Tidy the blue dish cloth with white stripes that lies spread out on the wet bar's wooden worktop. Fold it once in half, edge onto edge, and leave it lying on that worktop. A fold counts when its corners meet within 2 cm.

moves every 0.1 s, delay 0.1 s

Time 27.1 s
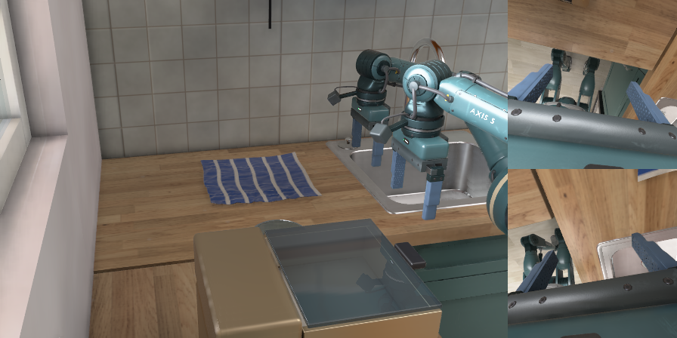C524 R568630558500600501480499598110e633599587 L571615470500600500480500598110e624582421

hold
R500498503500501501500
R499495507500503502500
R499490515500506505500
R498485523500509508500
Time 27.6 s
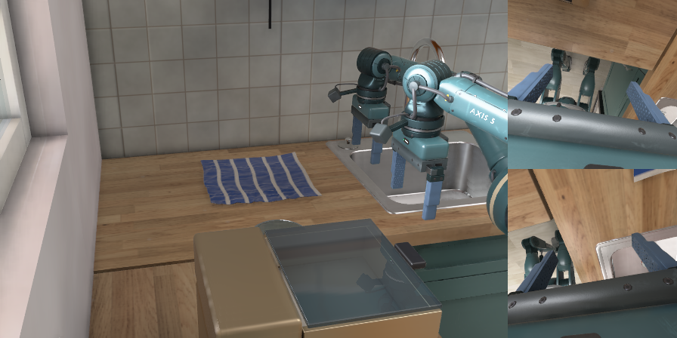C524 R568629560498600501483499599110e633600588 L571615470500600500480500598110e624582421

R498481530499511510500
R498479534499513511500
R498478533500513511500e517498502
R498479530500512510500e516494499
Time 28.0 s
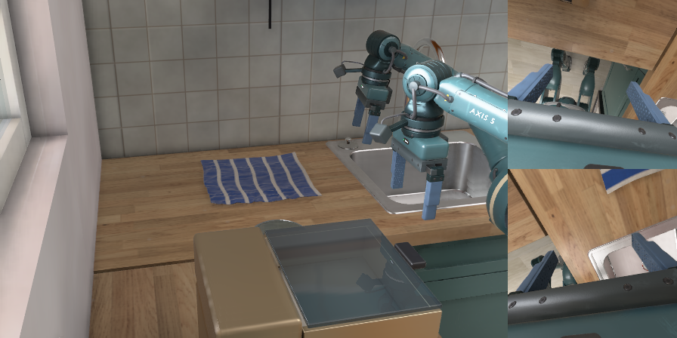C524 R567620573483599501500499600110e638603591 L571615470500600500480500598110e624582421

R498482526500511508500
R498487522500509507500
R498490516501506505500
R499493510501504503500
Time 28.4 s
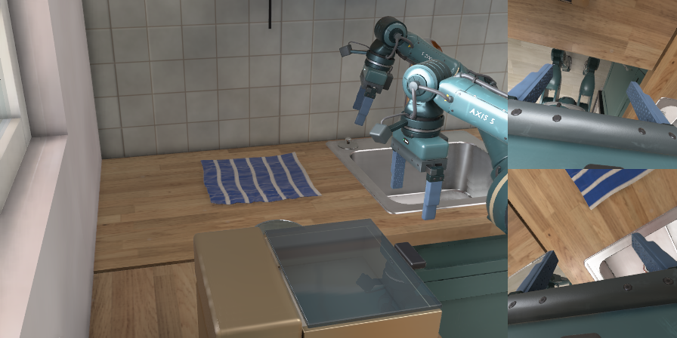C524 R566613584472596504515500599110e643602591 L571615470500600500480500598110e624583421

R500495506500502502500
R500498503500501501500
hold
hold
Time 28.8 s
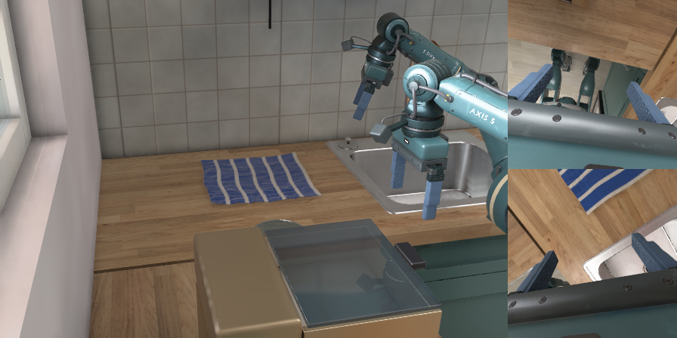C524 R566612586470595505518500598110e644602591 L571615470500600500480500598110e624583421

R495505500500502500480
R489511502500505500500
R480520505499509499500
R472527507499512499500
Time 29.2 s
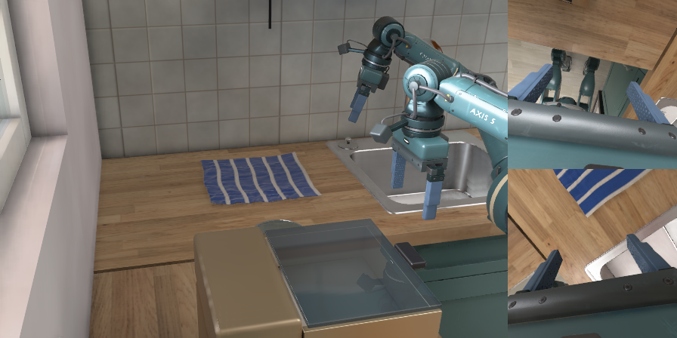C524 R562616587471595507525500597090e642602591 L571615470500600500480500598110e624583421

R466533509499515498500
R463536510499516498500
R461537510499517499500
R461537509499517499500
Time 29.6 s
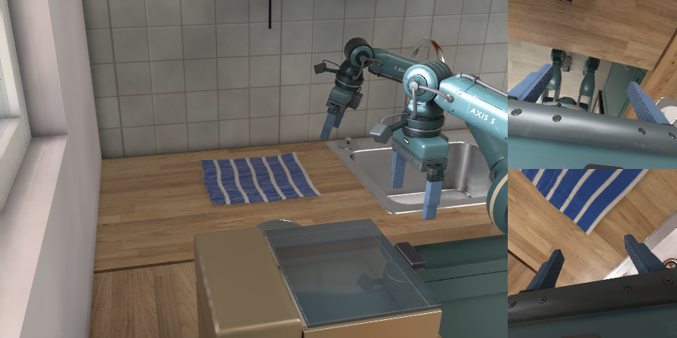C524 R546631591476596512547501589090e631601588 L571615470500600500480500598110e624582421

R461537509500517499500
R461537509500517499500
R461537509499517500500
R462536509499516500500
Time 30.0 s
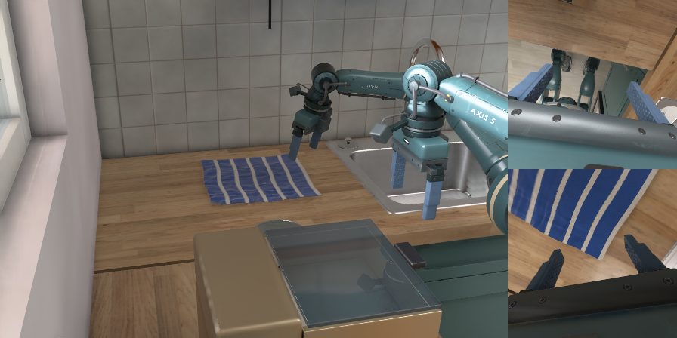C524 R532645595481597517565500576090e619600583 L571615470500600500480500598110e624582421

R469534508499512500500
R476531505500507500500
R482527504500504500500
R487523502
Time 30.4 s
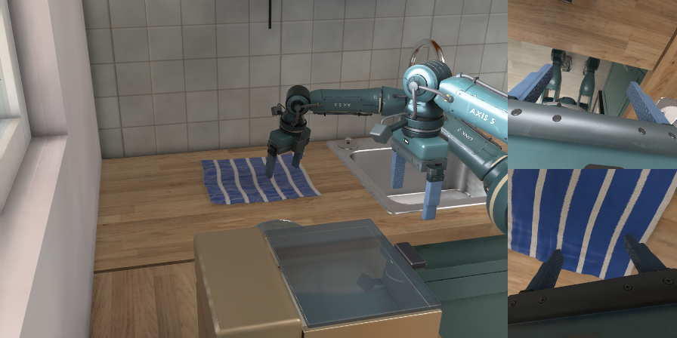C524 R520660598485597518576499565090e604605575 L571615470500600500480500598110e624582421

R491518501500500501500
R495512501
R498506501
hold
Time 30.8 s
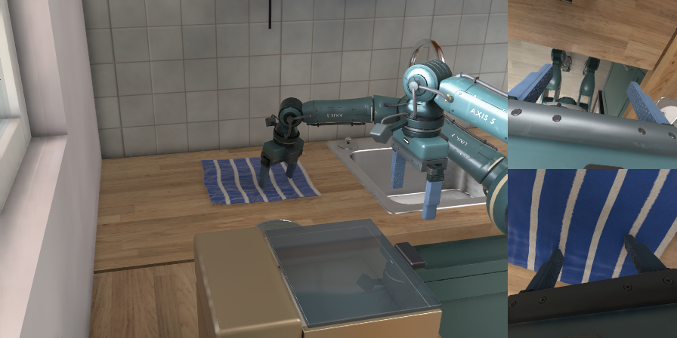C524 R517666598485597519577500564090e599610573 L571615470500600500480500598110e624583421

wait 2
R500501501
R500503500
R500504500
R500505500
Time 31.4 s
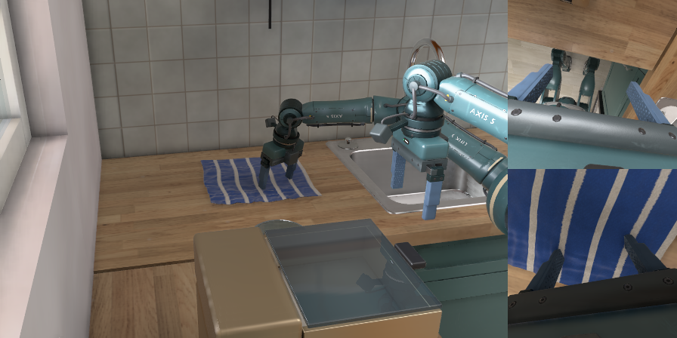C524 R517667598484597519576500564090e599610573 L571615470500600500480500598110e624583421

R500506500
R500506500
R500506500
R500506500
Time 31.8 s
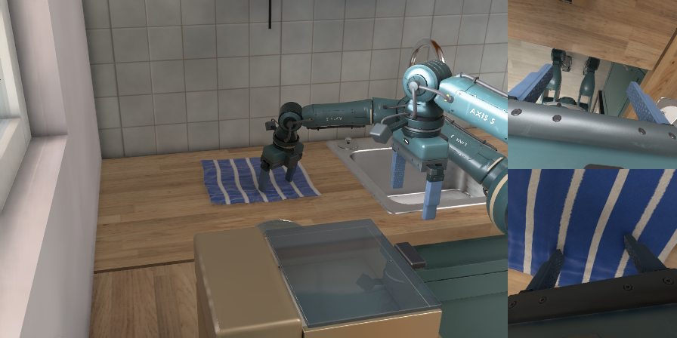C524 R517669599484597519577500564090e599611574 L571615470500600500480500598110e624583421

R500506500
R500507500
R500509500
R500501500
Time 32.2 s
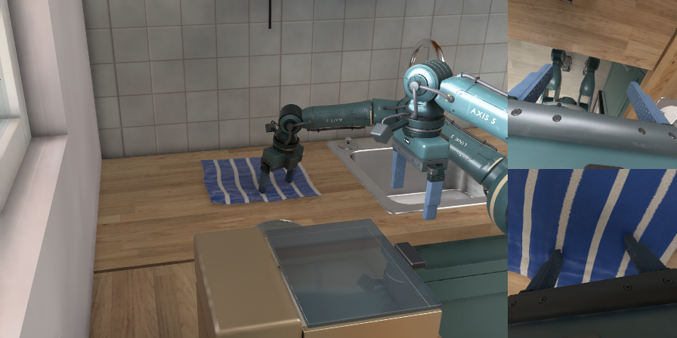C524 R517671599484597519576500564090e599611574 L572615470500600500480500598110e624582421

hold
hold
hold
hold
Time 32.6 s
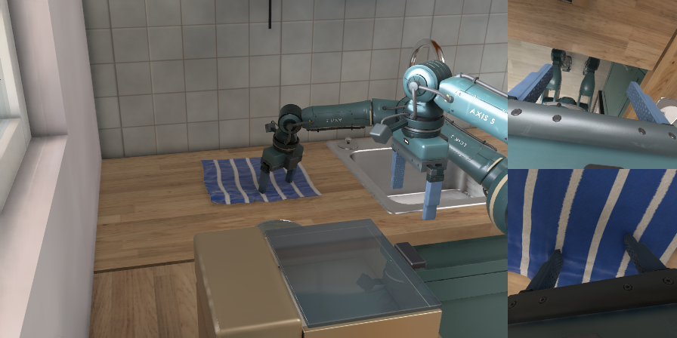C524 R517670599485597519576500564090e599611574 L571615470500600500480500598110e624583421

hold
R505502495499499500500
R510502489498499499500
R518502481497498498500
R523502474497497498500
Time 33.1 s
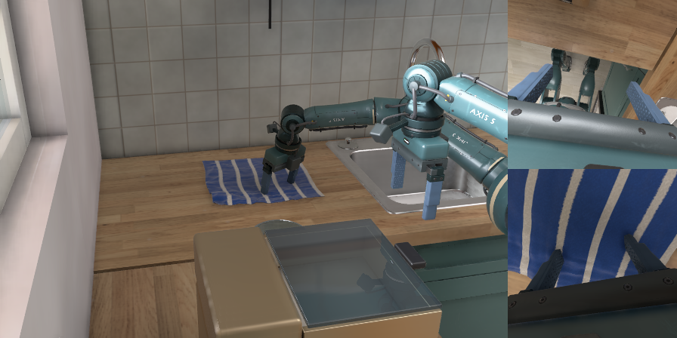C524 R519671596485597518576500565090e601610575 L571615470500600500480500598110e624583421

R526502470497497497500
R527502470496497497500
R527502470496496497500
R527502470496496497500
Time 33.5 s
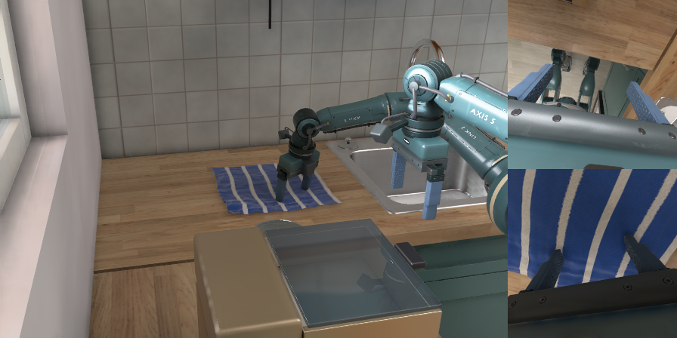C524 R529671585488598513573500569090e610605580 L571615470500600500480500598110e624583421

R527502470496496496500
R527502470496497496500
R526502470496497497500
R525502471497497497500
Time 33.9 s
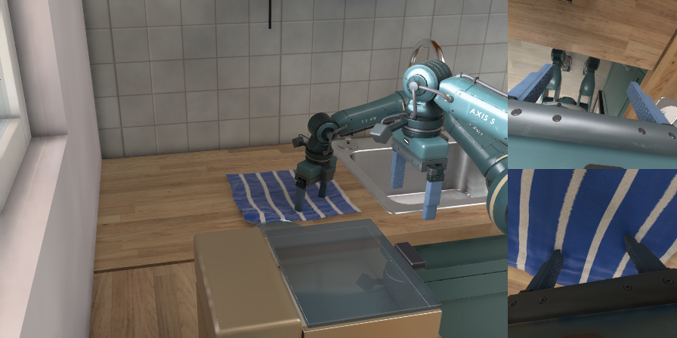C524 R540671572492599508568500573090e617604583 L571615470500600500480500598110e624583421

R522502476497497497500
R517500482
R510493488
R505485494
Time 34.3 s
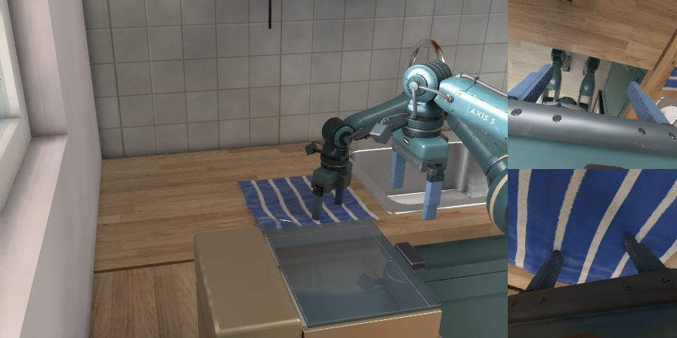C524 R549671562494600505566500576090e621603585 L571615470500600500480500598110e624583421

R502483497
R501487499
R500493500
hold
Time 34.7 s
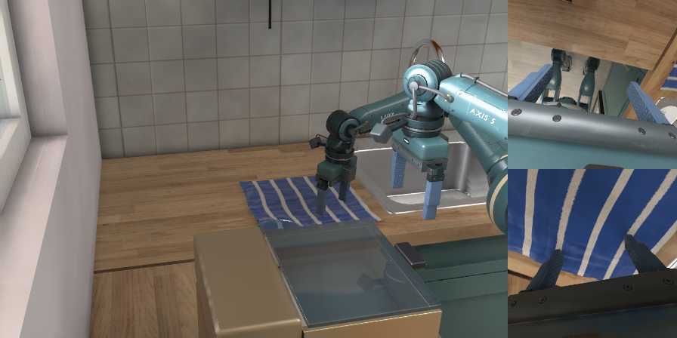C524 R550665560494600504566500575090e623601585 L571615470500600500480500598110e624583421

hold
hold
R496500501501501500460
R490500502502504501460
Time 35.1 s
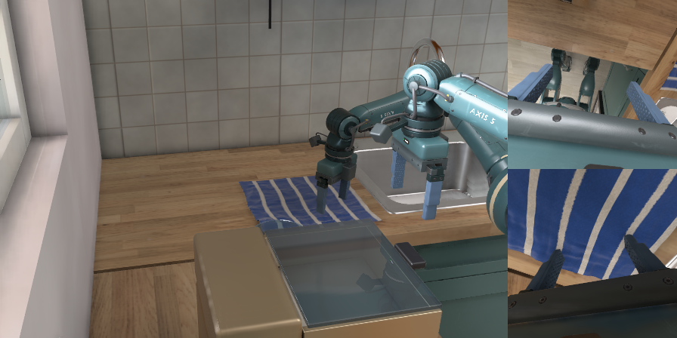C524 R550664560495600504566500575090e623601585 L571615470500600500480500598110e624583421

R483499504504507503460
R477498506506510504500
R471498507507512504500
R467498507508513504500
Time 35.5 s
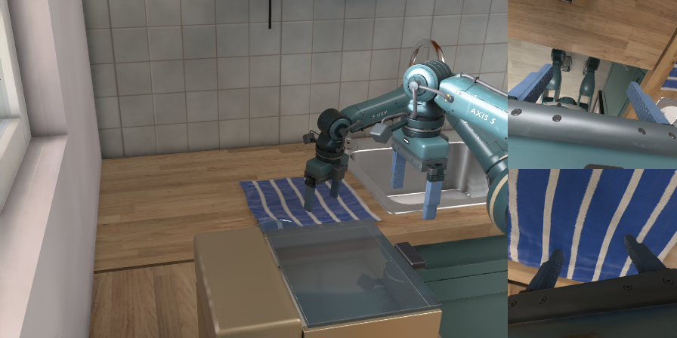C524 R542664562492599512574498567086e618598580 L571615470500600500480500598110e624583421

R466497507508514505460
R466497508509514506463e474500478
R466498508509514506500e473509482
R466499508508514505500e472514483
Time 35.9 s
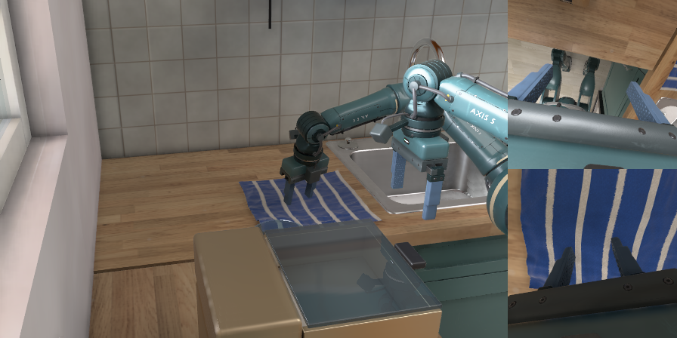C524 R528663566489596526587496550050e607595570 L571615470500600500480500598110e624582421

R466498508508514505500e471517482
R468498509508514505500e472516478
R470501508508513505500e473515473
R471504506507510504500
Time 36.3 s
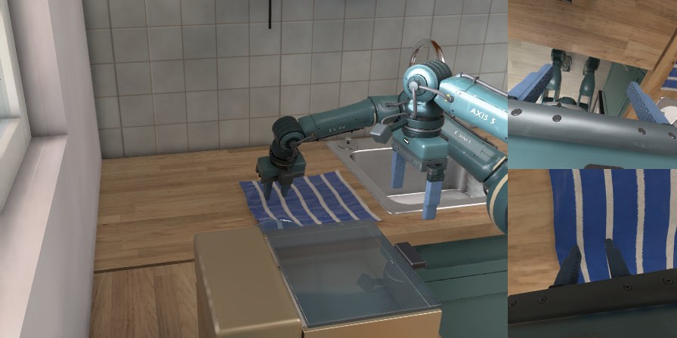C524 R512662570490591541596498528036e591604558 L571615470500600500480500598110e624583421

R476509505504506503500
R481513505502503502500
R487512504
R491509502e492514497
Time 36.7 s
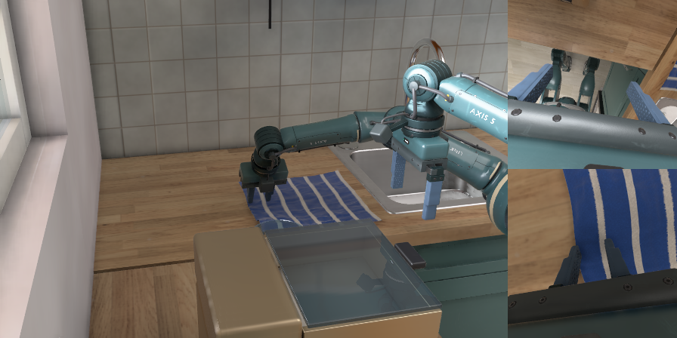C524 R504666572490588546598500521036e585610551 L571615470500600500480500598110e624583421

R496505501e496509502
R499502501500501500500
hold
hold
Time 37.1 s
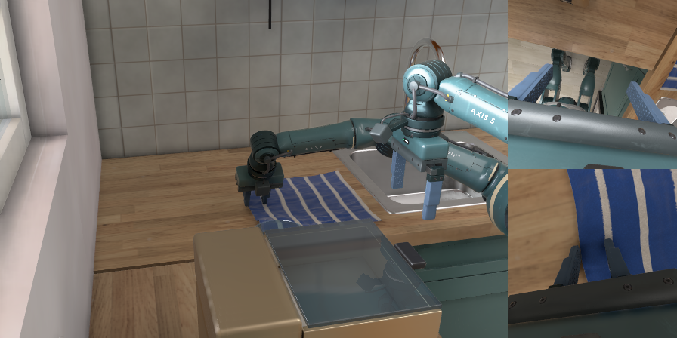C524 R503668572491588546598500521036e583614550 L571615470500600500480500598110e624582421

R501500500
R503501501500501500500
R505502501500503500500
R505503501500504500500
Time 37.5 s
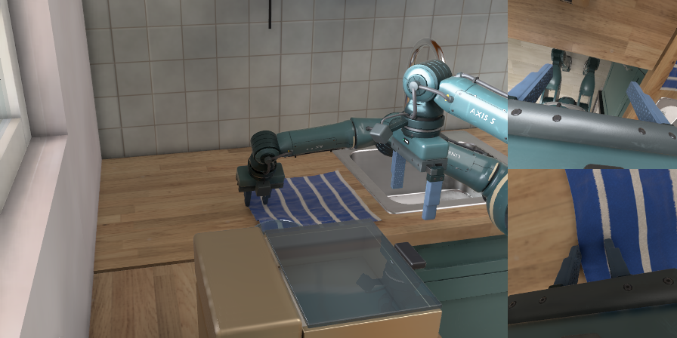C524 R504668572491588546598500519036e583613551 L571615470500600500480500598110e624582421

R503504501
R501505500
R500506500
R500506500
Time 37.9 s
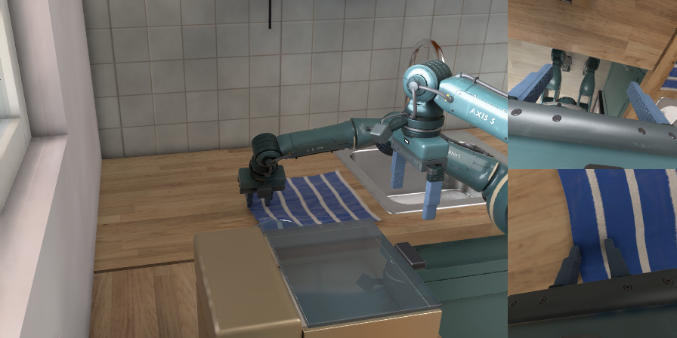C524 R504670572492588546599500517036e583614551 L571615470500600500480500598110e624582421

R500509500
R500511500
R499501500500500500500
hold
